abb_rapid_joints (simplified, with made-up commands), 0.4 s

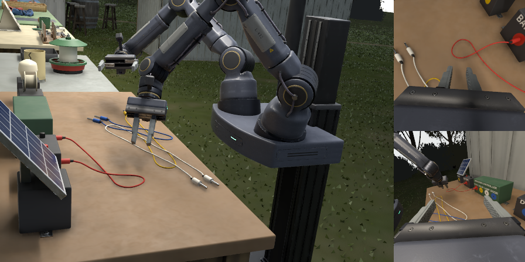R joints 48 40 9 86 56 88 49, 489 -316 188, 36 93 -7, 93 -36 -8, 110. L joints -37 53 -20 97 123 -55 128, 520 162 80, 28 59 -75, 90 -43 0, 31. Torso joints 511. Base. Camera 858 1315 502, -38 -87 -30, -92 37 9
T_ROB_R: MoveAbsJ [48.2,40.1,9.2,86.3,56.3,87.6,49.0], v10, fine, tool0;
T_ROB_R: g_MoveTo 110.0;
T_ROB_L: MoveAbsJ [-36.9,52.8,-20.4,97.2,123.1,-54.8,128.4], v10, fine, tool0;
T_ROB_L: g_MoveTo 30.5;
Set_torso [510.9];
Set_base [0.0,0.0,0.0];

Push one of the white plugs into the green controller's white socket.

T_ROB_L: MoveAbsJ [-36.8,53.2,-23.6,99.0,130.5,-60.2,136.6], v150, fine, tool0;
